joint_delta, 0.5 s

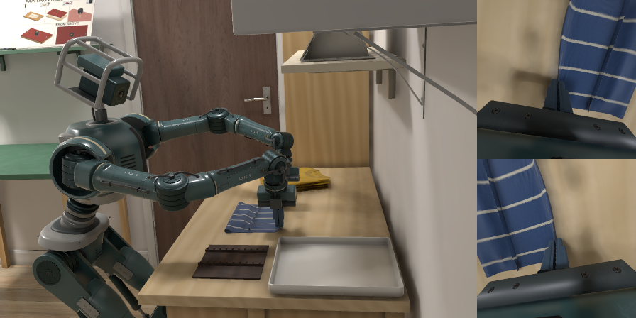R joints 81 17 -72 57 86 -88 -52, 600 -83 21, 1 27 -96, 100 0 1, 2. L joints 98 20 -109 60 -62 71 -56, 593 98 21, 0 -26 -97, -100 0 0, 2. Torso joints 257. Base. Camera 775 -1588 591, -18 95 -24, 98 17 -6

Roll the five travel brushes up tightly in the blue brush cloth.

R554556524640543429602499 L592557521625513547578499 B500500500
